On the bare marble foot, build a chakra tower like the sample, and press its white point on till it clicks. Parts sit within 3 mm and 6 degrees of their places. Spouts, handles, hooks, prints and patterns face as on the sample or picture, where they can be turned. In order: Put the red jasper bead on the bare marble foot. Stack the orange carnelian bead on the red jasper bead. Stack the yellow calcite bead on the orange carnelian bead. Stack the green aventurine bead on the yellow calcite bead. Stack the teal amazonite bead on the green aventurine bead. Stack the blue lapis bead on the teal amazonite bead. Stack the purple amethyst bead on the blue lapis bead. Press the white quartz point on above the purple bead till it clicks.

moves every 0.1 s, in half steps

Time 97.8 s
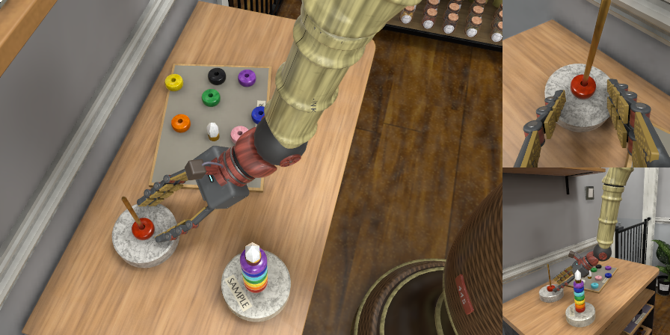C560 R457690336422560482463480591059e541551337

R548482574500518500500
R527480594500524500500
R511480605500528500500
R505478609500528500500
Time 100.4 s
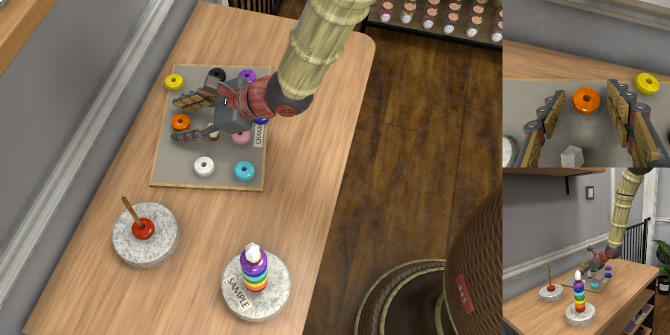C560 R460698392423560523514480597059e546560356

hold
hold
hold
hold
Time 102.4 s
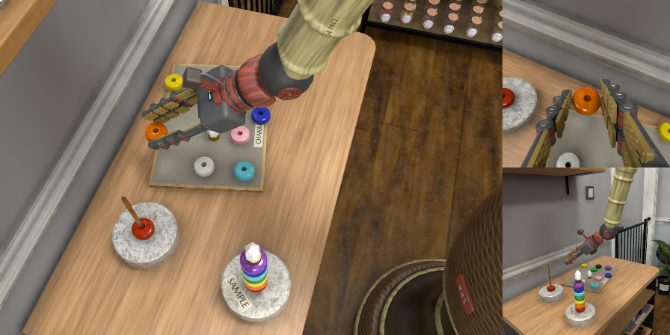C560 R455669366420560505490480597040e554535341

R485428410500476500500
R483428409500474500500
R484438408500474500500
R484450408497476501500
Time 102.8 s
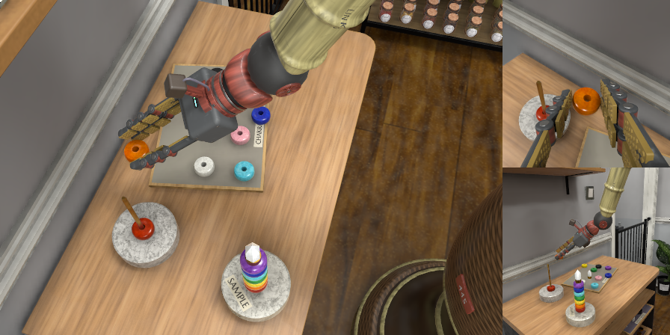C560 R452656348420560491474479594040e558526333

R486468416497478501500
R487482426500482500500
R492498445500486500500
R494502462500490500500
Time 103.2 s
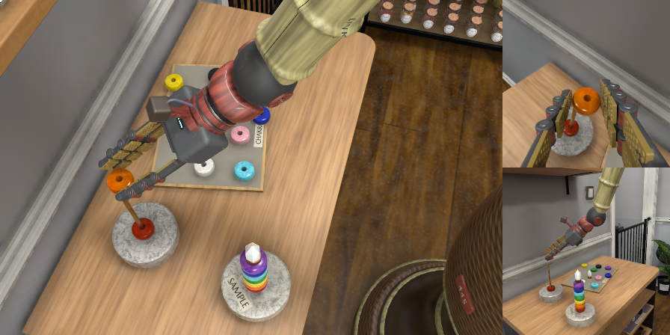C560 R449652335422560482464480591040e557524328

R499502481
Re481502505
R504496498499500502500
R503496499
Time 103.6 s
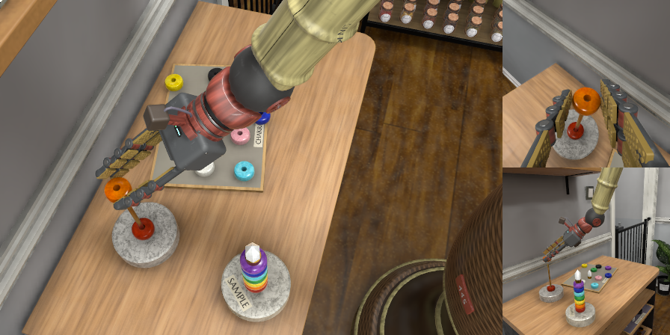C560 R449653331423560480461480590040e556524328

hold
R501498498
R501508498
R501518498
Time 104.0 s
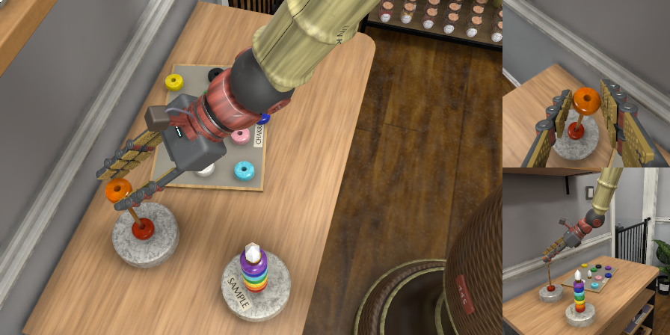C560 R449654331422560479461480590040e555525328

R503520499
R503520499
R503528499
R504540498
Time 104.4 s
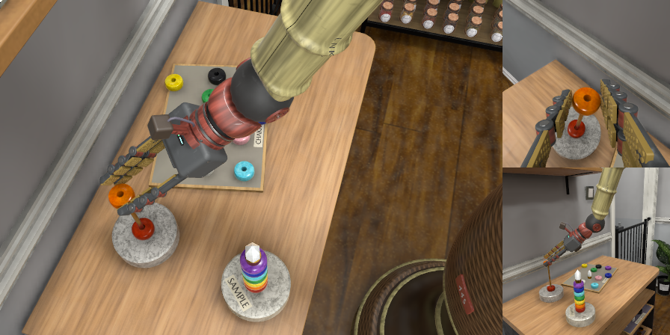C560 R449658331422560479461480590040e552528329

R504558498
R501570498
R503582499
R503578499
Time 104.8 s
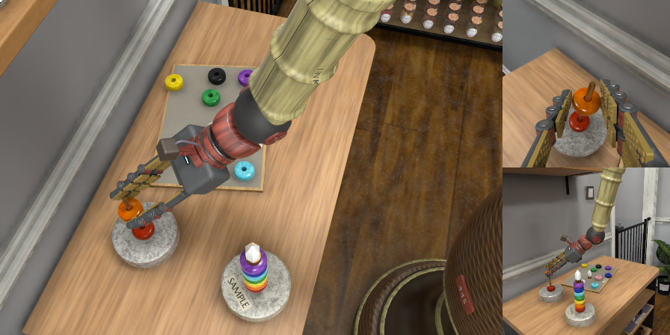C560 R448674331423560479461480590040e545539332

R504566498
R504550498
R504534498
R504522498
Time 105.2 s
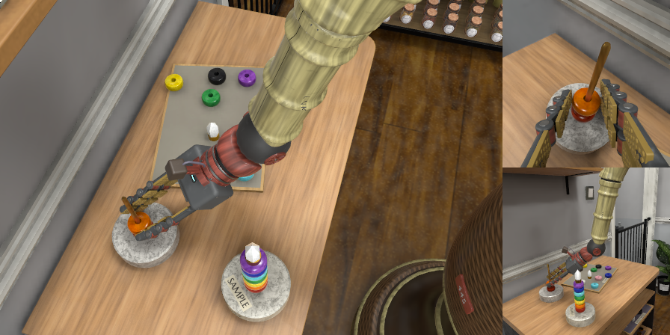C560 R449686331422560479461480590040e540548333

R503510499
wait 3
R502496497500500500519
hold
hold
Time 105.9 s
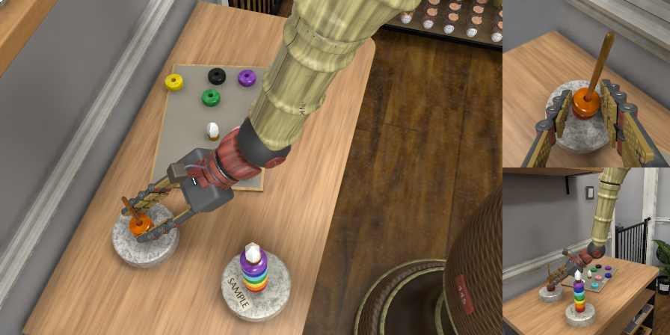C560 R449687331422560479461480590040e540550333

hold
hold
R503496499
hold
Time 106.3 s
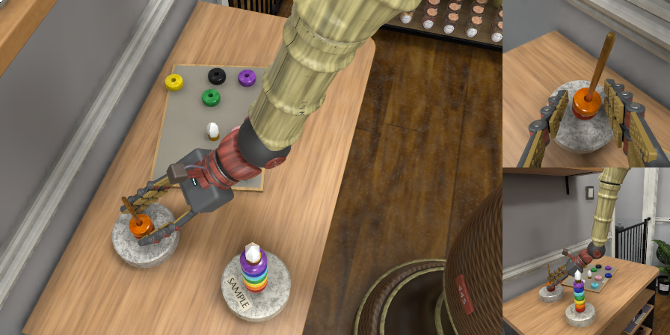C560 R449687331422560479461480590055e540550333

hold
R511496502
R527494509
R547490527500504500500
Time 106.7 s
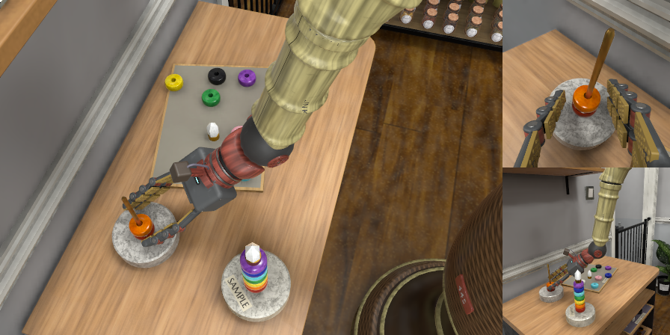C560 R451687332422560479461480590059e541549334

R562488549500508500500
R553486572500514500500
R529490595499518502500
R505490609501522503500
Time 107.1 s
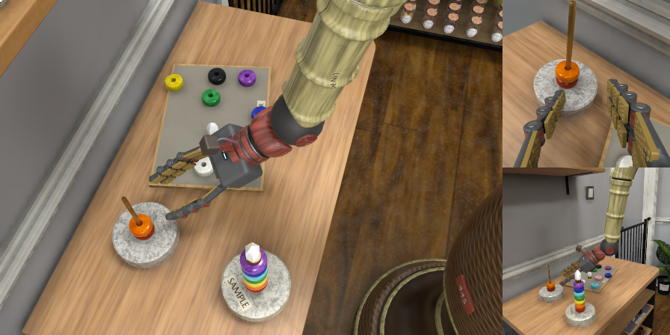C560 R460685346421559486469480593059e546546341

R496492615502524501500
R494490614502526501500
R494488614502526501500
R495490613502526501500
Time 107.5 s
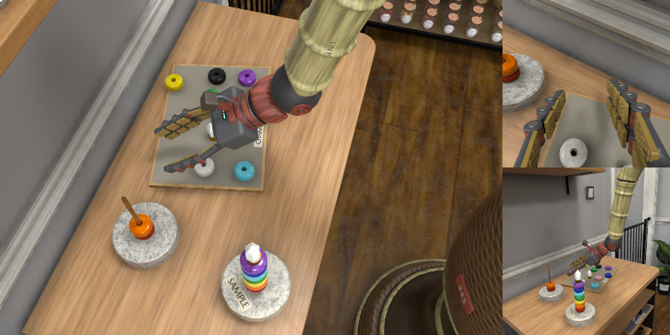C560 R459684369419559500485480597059e549548350

R494488614502526501500
R494492614500528500500
R493494613502528501500
R494504612502526501500
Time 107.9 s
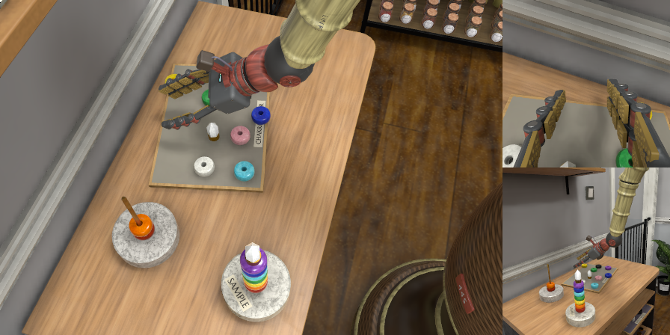C560 R457684393420558514503480598059e551550357

R496512608502526501500
R497518597501524503500
R495520580502520501500
R498518559502516501500
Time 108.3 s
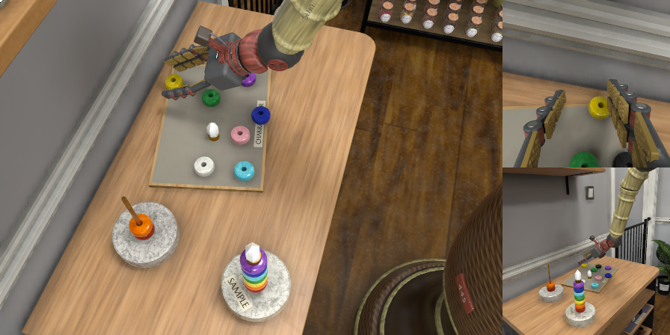C560 R456688413423558527518480596059e551558363

R499512538502512501500
R502506520502508501500
R500500507
hold
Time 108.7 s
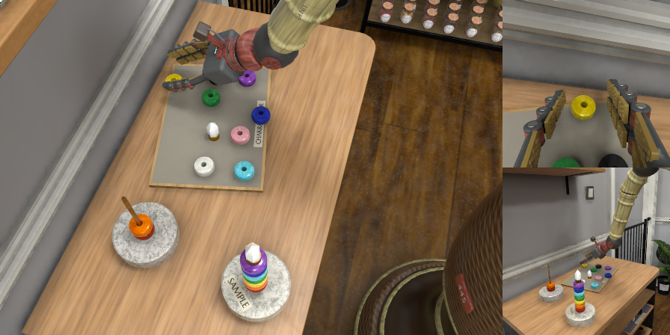C560 R455690419424557531524480595059e550561365

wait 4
R501494498
hold
hold
hold
R498506499
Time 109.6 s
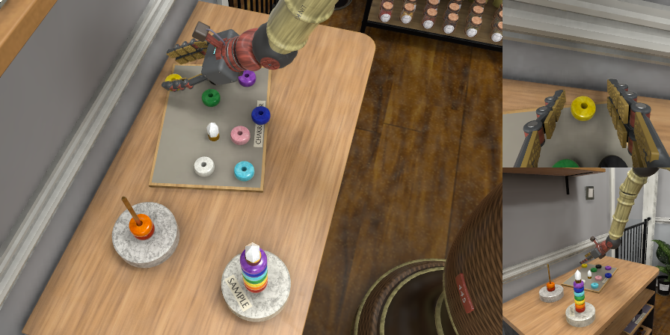C560 R455690419424557532524480595059e550561364

R496518500
R497528498
R499526497
R501518498
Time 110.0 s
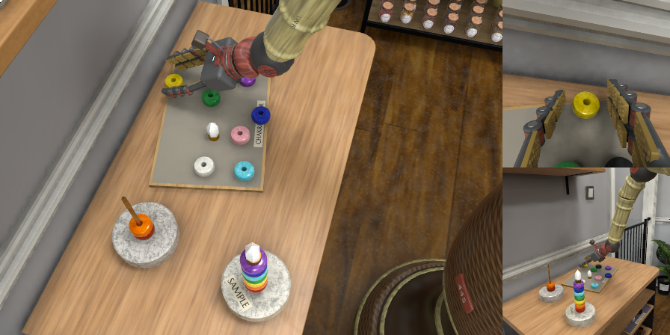C560 R454696419424557532524480595059e548566365

R503512499
hold
R503498499
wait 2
R501496498500500500472
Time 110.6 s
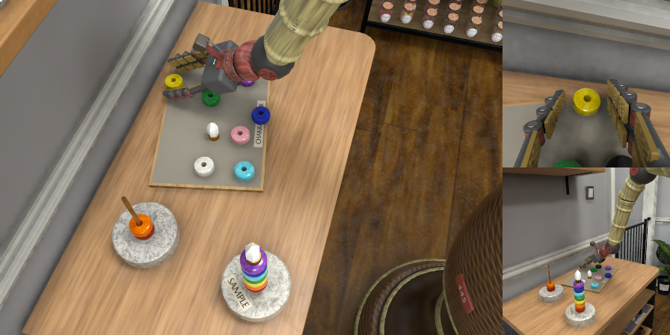C560 R454697420424557532524480595059e548568366

hold
hold
hold
hold
hold
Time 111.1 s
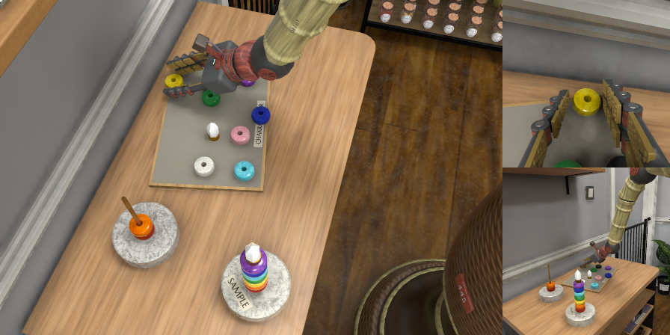C560 R454697420424557532524480595043e548568366

hold
hold
hold
hold
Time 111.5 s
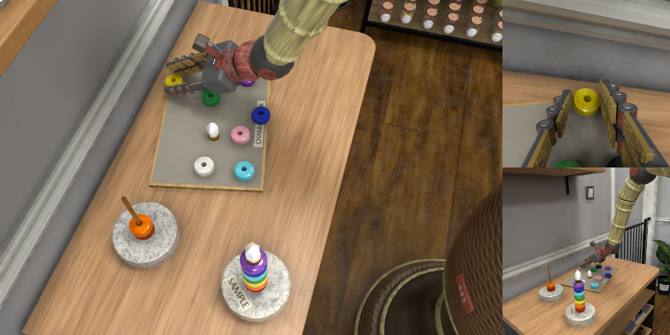C560 R454697420424557532524480595039e548568366

R502486497
R503468495500498500500
R499446481500494500500
R498430460500490500500
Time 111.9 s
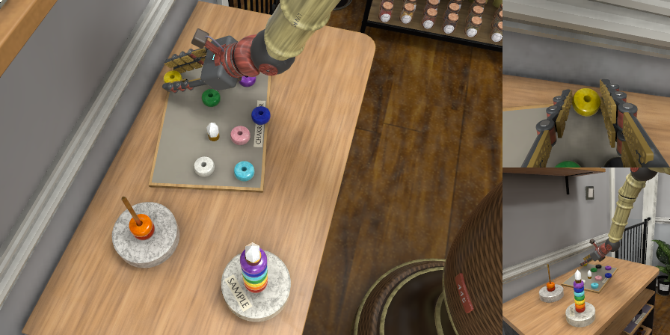C560 R454693418424557530523480595039e549563365

R497428434500484500500
R495438412500480500500
R494446402500478500500
R491450398500478500500
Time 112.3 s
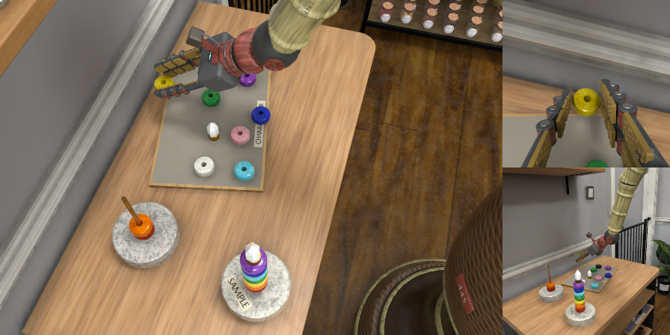C560 R453680402421557521511479597039e551551357

R493448399499478502500
R494448398499476502500
R496448399500476500500
R495448396498476499500
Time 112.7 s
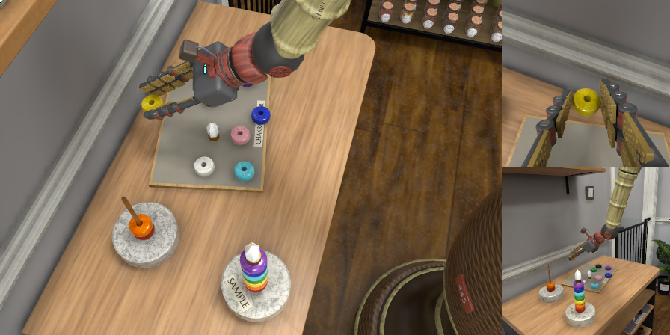C560 R452670382418557509496479598039e553541349

R495448396498478499500
R494448398500478500500
R494448398500478500500
R494450398499476502500
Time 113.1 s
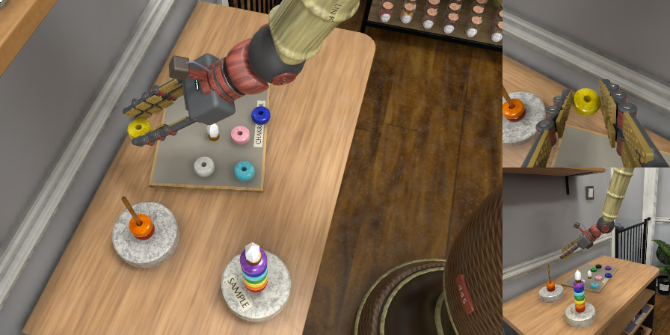C560 R450661362418557497482479596039e556532340

R494456398497476501500
R496464399498478499500
R496474406500480500500
R496482415500482500500
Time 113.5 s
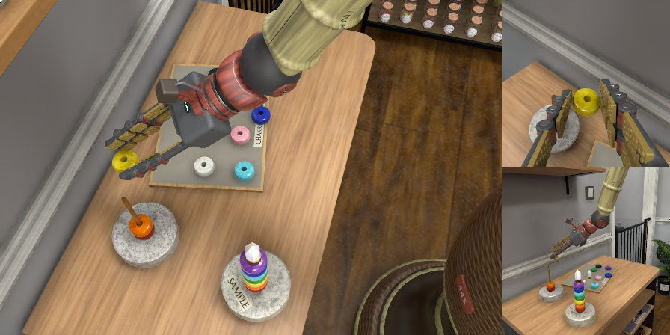C560 R449654342419557485468479593039e558526332

R498490435499486502500
R499494453499490502500
R501496470
R501496487500496500500
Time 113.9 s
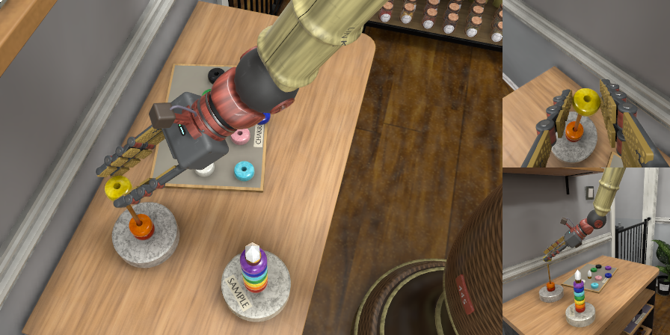C560 R449653331421557479461479590039e557526328

hold
hold
hold
hold
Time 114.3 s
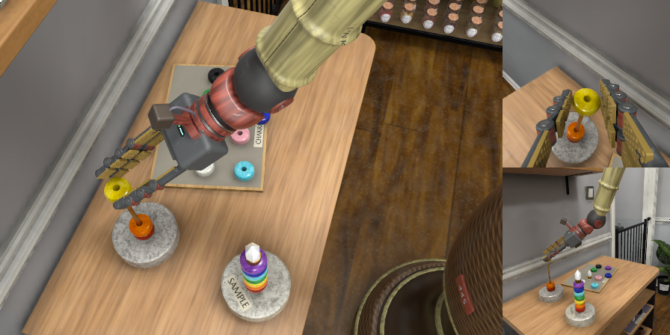C560 R449653331421557478460480590039e557526328

R503508499
R503520499
R503526499
R503524499
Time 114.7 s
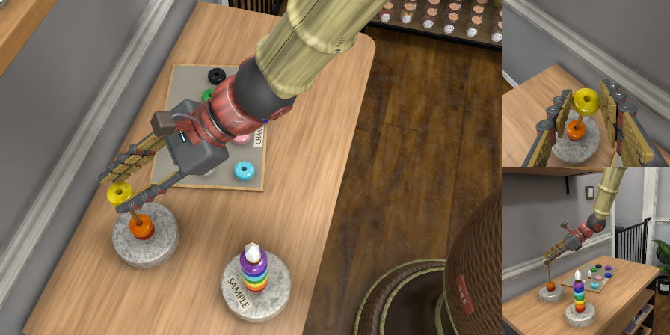C560 R449657331421557478460480590039e555528329

R504534498
R504548498
R502570497
R501580498
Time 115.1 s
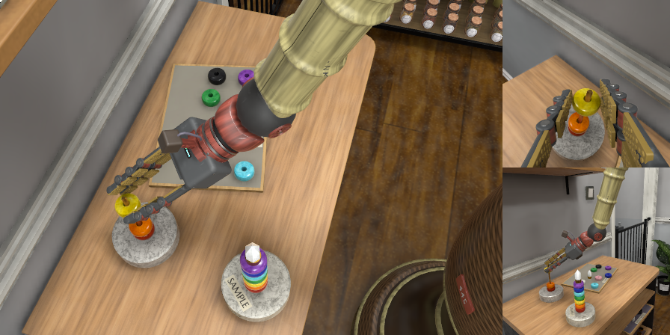C560 R449669331421557478460480590039e550535331

R503578499
R503562499
R504540498
R504524498
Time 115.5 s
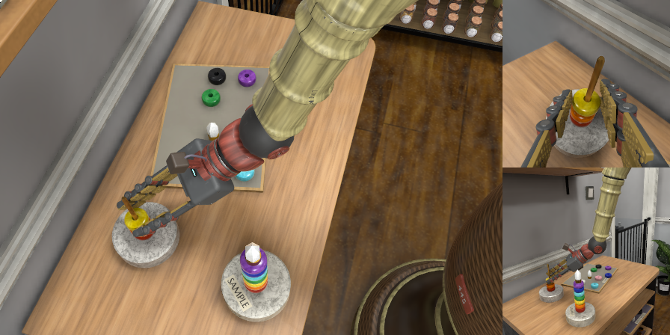C560 R449681331421557478460480590039e544546333

R504510498
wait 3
R501496498500500500510
hold
hold
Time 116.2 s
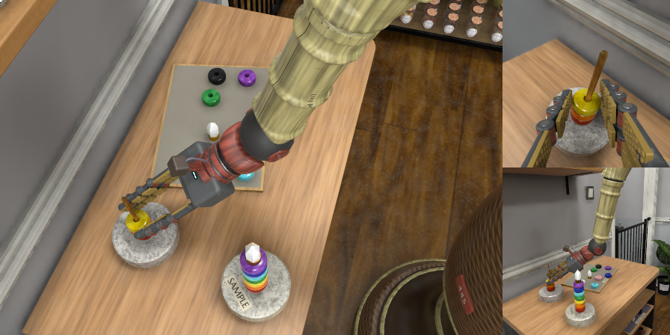C560 R449682331421557478460480590039e543548333

hold
hold
hold
hold
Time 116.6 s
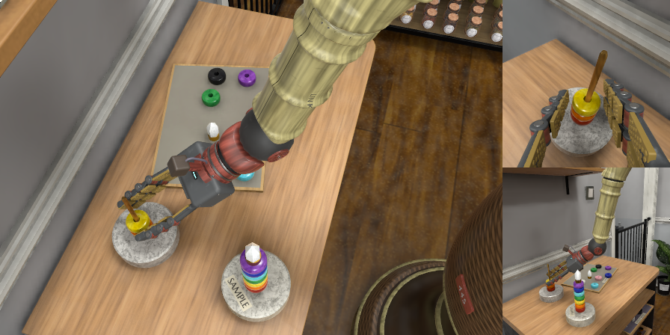C560 R449682331421557478460480590049e543548333

hold
R512492503
R526484510500502500500
R546474524500506500500
R564468541500510500500
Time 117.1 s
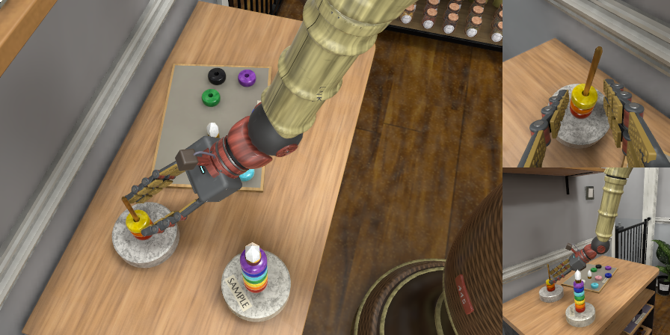C560 R452681333421557479461480590049e547544334

R565474563500514500500
R550486589500522500500
R535502608499528497500
R527510614499532497500
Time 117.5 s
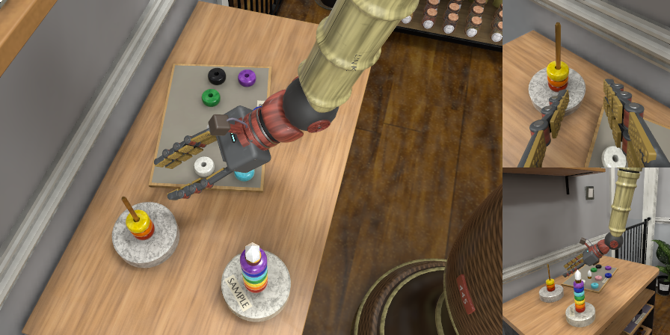C560 R464677351419558491475480595049e554541341

R523510617501534498500
R526508616501534498500
R526508616501534498500
R526510616501534498500
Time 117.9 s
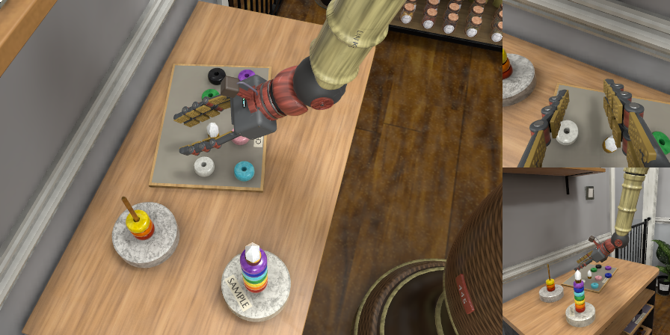C560 R468680374419559509497481598049e557543348

R526516616501534498500
R523522612501534498500
R523528601501532498500
R519528587501528498500
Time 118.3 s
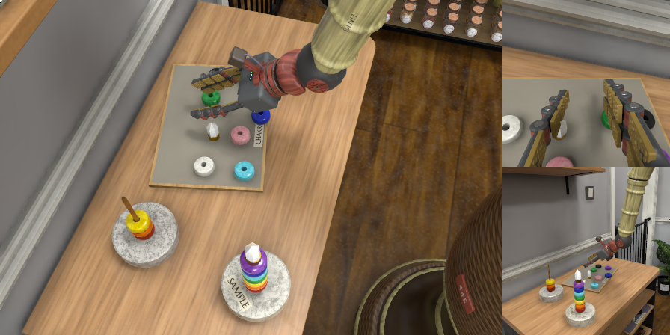C560 R473685397424560526519481596049e558548355

R516524565501522498500
R511516545501516498500
R507510525501510498500
R503502511
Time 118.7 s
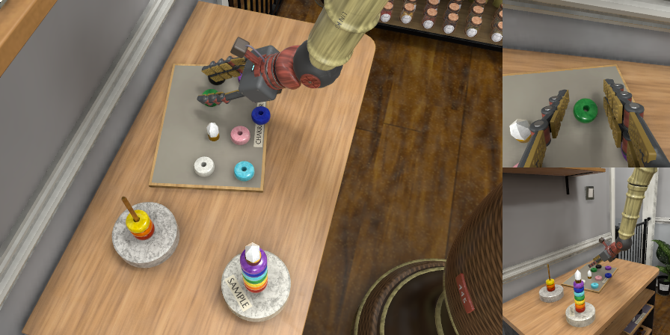C560 R475689408428561535529481594049e557552358

Re517520478
Re518518476
hold
Re513516482
